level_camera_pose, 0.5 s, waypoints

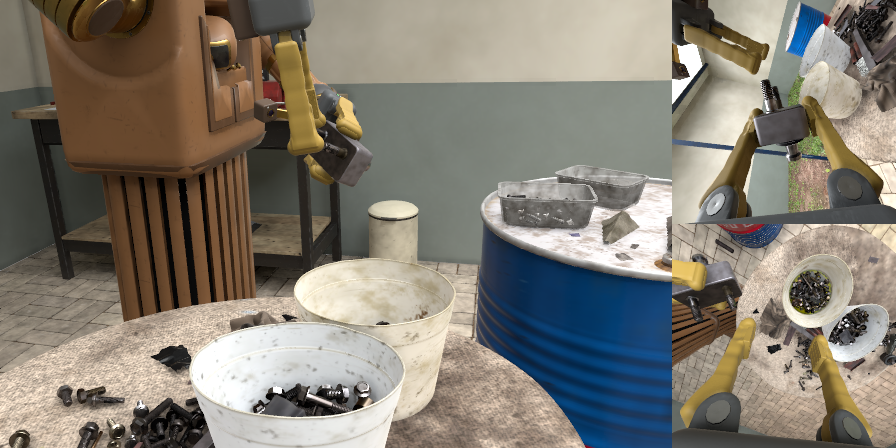R -31 86 544, 13 99 9, -1 9 -100, 68. L -6 136 666, 12 10 -99, -54 84 2, 45. Camera 341, -1 32 95, 100 3 0
R492522386513599509499509400068 L498534416512510401446584502045

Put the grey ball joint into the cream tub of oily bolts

R495519407483595526548531418068 L498534417512510401448586502033
